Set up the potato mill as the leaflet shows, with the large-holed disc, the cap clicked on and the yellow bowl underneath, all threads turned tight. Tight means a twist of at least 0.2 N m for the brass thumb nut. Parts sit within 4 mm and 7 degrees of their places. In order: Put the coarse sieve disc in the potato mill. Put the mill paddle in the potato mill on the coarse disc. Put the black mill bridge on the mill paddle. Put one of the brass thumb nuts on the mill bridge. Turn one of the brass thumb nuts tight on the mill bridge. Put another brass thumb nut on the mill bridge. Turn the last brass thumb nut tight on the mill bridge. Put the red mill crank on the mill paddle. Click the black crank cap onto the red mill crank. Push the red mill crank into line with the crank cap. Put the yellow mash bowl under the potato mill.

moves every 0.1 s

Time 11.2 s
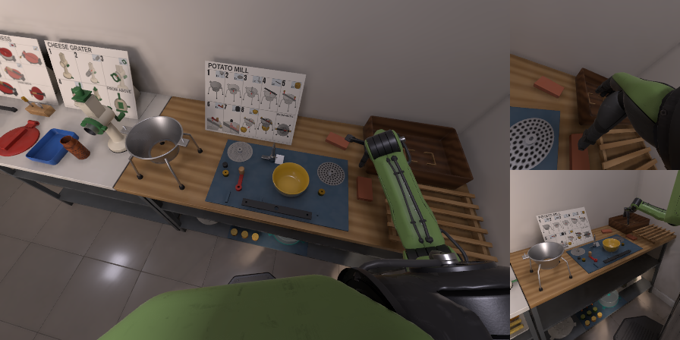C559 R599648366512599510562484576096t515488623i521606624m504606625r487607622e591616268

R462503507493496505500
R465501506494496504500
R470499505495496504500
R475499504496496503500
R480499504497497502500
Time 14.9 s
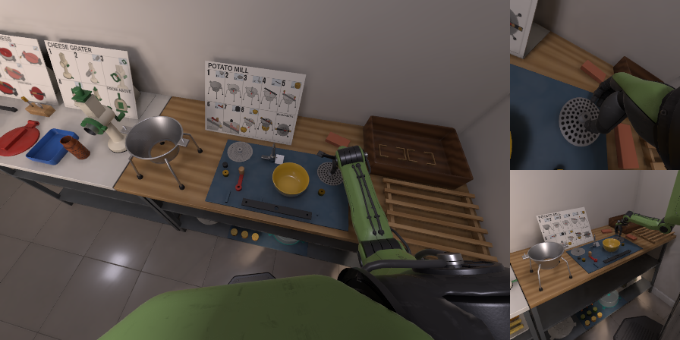C559 R580678369500600500549500587039t515520624i524574625m506574625r490540566e571625273

R500520500
R500517501500498500500
R500512501
R500507500500499500500
R500504500
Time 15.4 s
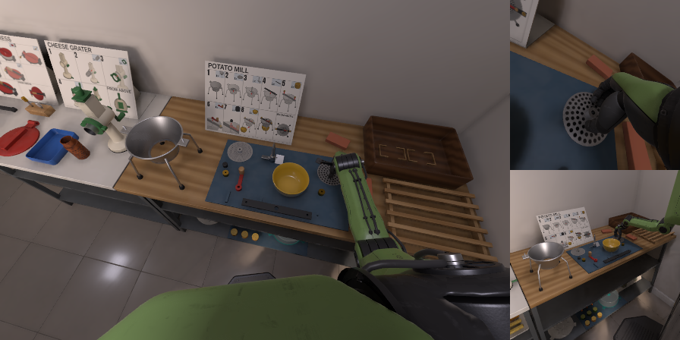C559 R580685369500600500546500589040t515519624i524574625m506574625r490540566e570625274

R500501500
hold
hold
Rt500504500i500496500m500497500
Rt500505500m500496500
Ri500496500m500496500
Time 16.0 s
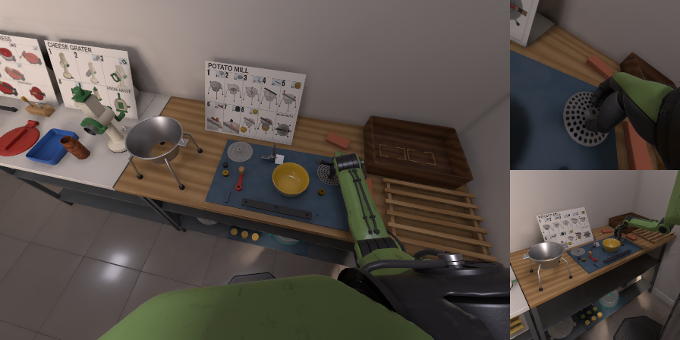C559 R580686369500600500546500589034t515522624i524571625m506571625r490540566e570625274

Rt500504500i500496500m500496500
Rt500503500i500496500m500496500
Rt500503500i500496500m500496500
Rt500503500i500496500m500496500
Rt500503500i500496500m500496500
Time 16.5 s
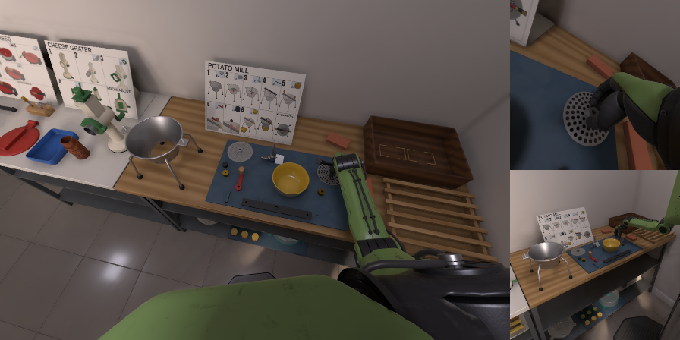C559 R580686369500600500546500589024t515527624i524566625m506566625r490540566e570625274

Rt500504500i500496500m500496500
Rt500499500i500496500m500496500
Ri500496500m500496500
Ri500495500m500496500
Ri500495500m500501500
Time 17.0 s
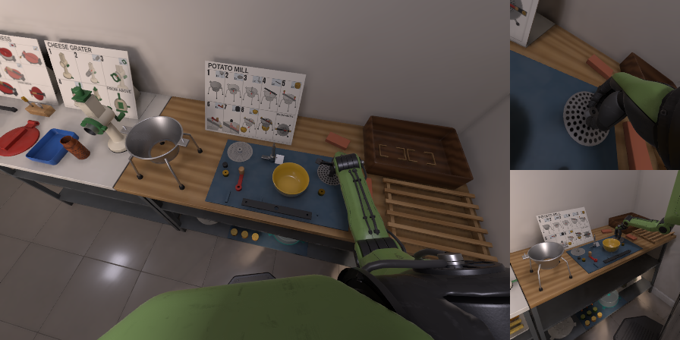C559 R580686369500600500546500589018t515527624i524559625m506560625r490540566e570625274

Ri500495500
Rt500505499i499498499m500498499
Rt501512497i499496498m500494498r500500498
Ri499497498r500500497
Ri499495498
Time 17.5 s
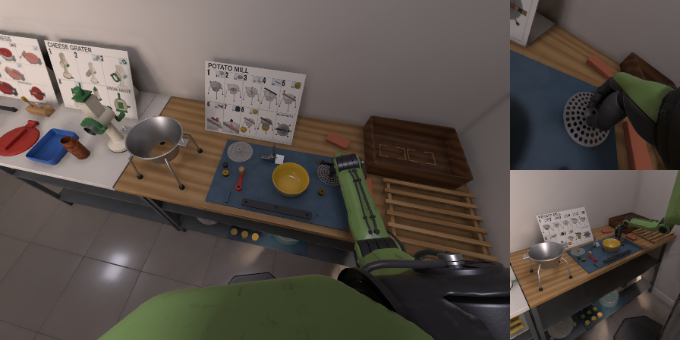C559 R581686369500600500546500589015t515528624i524557625m506559624r490540564e570625274

Rt501512497i499494498m500495498r500500497
Rt501514497i498493498m500494498r500500497
hold
R500498500m500493497r500500497
R500492500t501514496
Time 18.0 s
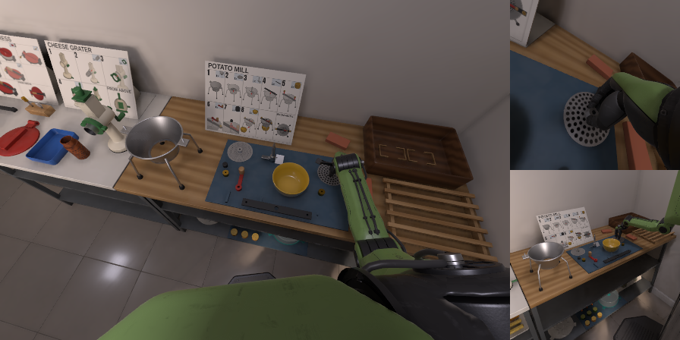C559 R581685369500600500546500589014t515529624i523557625m507559625r490540560e570625274

R500485500500502500500
R500479500m499493497r500501498
R500475500500502499500t501515496i499492497m499492497
R500468501500502499500t501517495i499491497r500501498
R500462502500503499500t501519494i499490496m499490496r500501499
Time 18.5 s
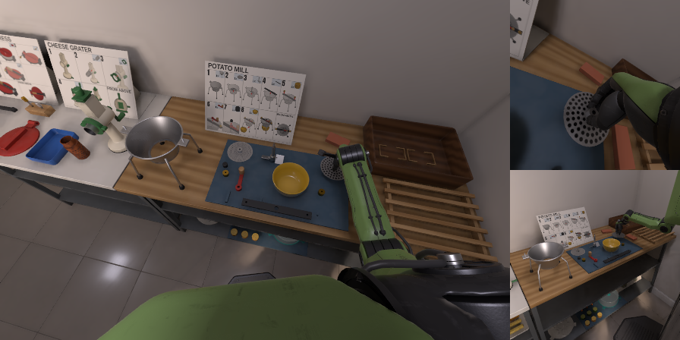C559 R581672369501600500550499587013t515529624i524557625m506558625r490541557e572625273

R500453502500504498500t501520493i498490496m499490495r500501499
R500447502500504498500r500501499
R500443502500504498500r500501499
R501443501499505498500
R501442499499505498500
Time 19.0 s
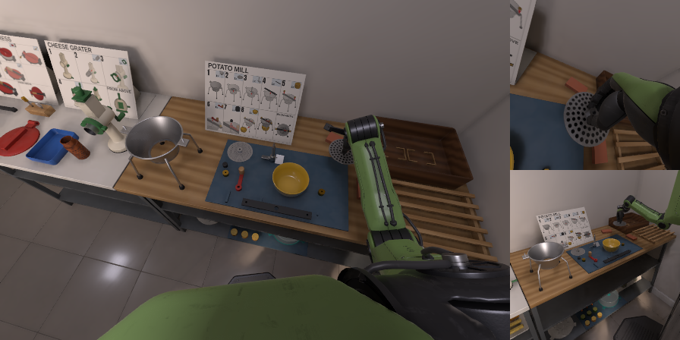C559 R581648370504600500555497583013t515530624i523556625m506558625r490543556e576621279

R501442496499505498500
R500443492500506498500
R499447487500506499500
R498464480500506499500
R498484475500506500500
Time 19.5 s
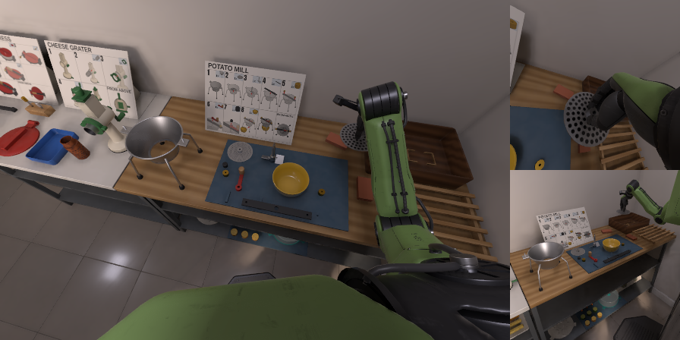C559 R581621363507600500564495577013t515530624i523556625m506558625r490543555e580615286

R498504477
R499514483500502500500
R499512491
R499505497
R499500501499500500500
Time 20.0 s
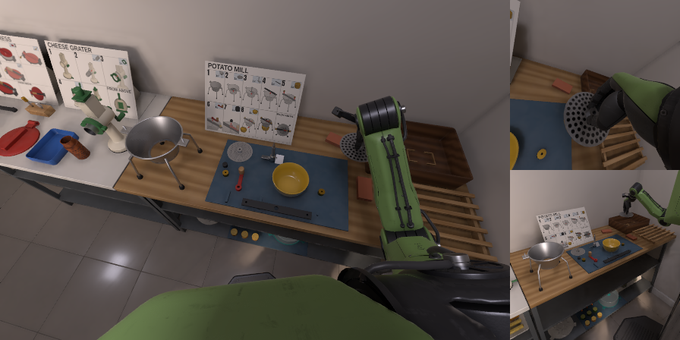C559 R581625357507600500566495575013t515530624i523556625m506558625r490543555e582617280

hold
hold
hold
B500500503
B500500508
B500500516
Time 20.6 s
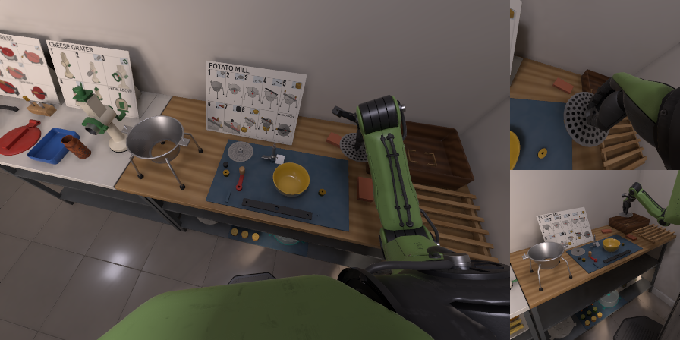C559 R581625357506600499566496575013t515530624i523556625m506558625r490543555e582617280

B500500523
R498499500 B500500529
B500500534
B500500540
B500500546
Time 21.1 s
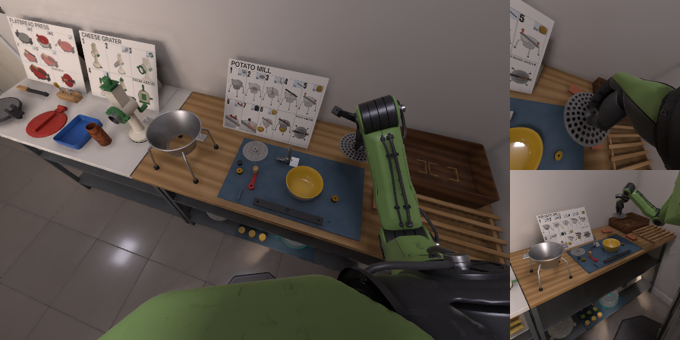C559 R580625357506600499566496575013t515530624i523556625m506558625r490543555e582617280

Ri498491497m500489495 B500500552
R499500501 B500500557
B500500561
B500500566
B500500570
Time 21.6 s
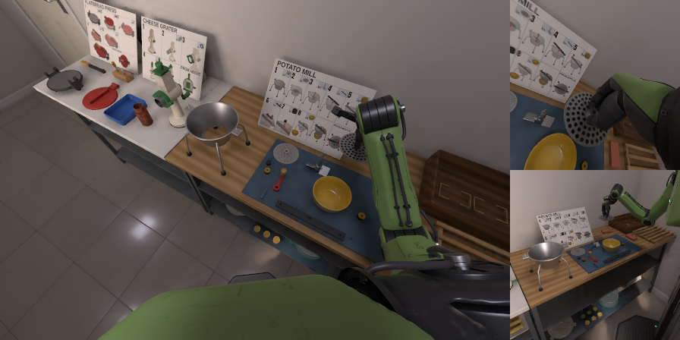C559 R580625357506600499566496575013t515530624i523557625m506558625r490543555e582617280

B500500574
B500500578
R498499500 B500500581
B500500583
R499499500501500500500 B500500586
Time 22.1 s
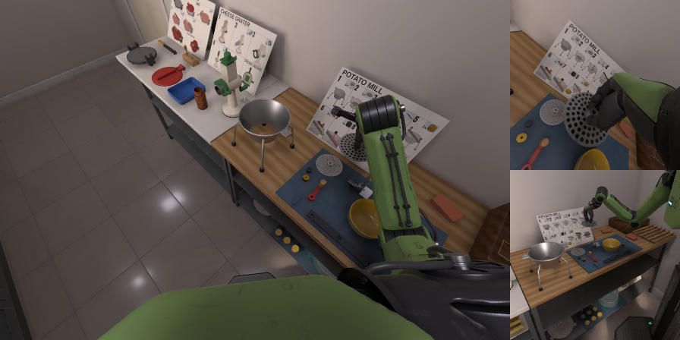C559 R580625357506600499566497575013t515530624i523557625m506558625r490543555e580617283

B500500587
B500500589
B500500589
B500500590
B500500590
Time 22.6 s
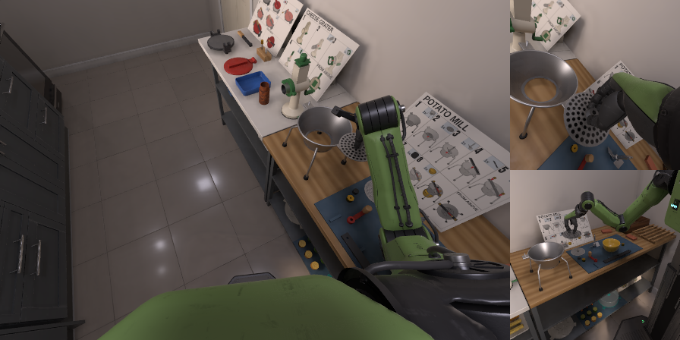C559 R580625358506600500566496575013t515530624i523557625m506558625r490543555e580617282

B500500589
B500500588
Rt502519494m499488494 B500500587
B500500584
B500500582
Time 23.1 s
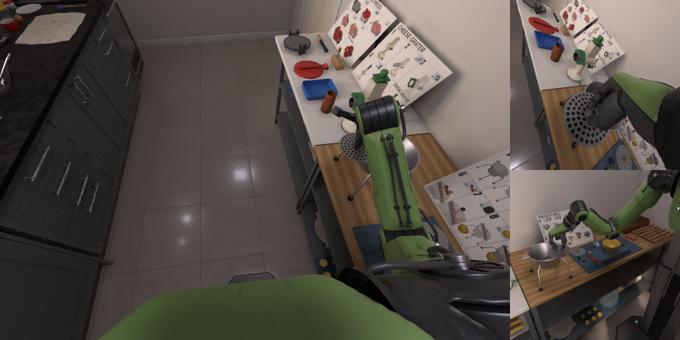C559 R580625358506600500566496575013t515530624i523557625m506558625r490543555e582617280

B500500579
B500500576
B500500571
B500500567
B500500563
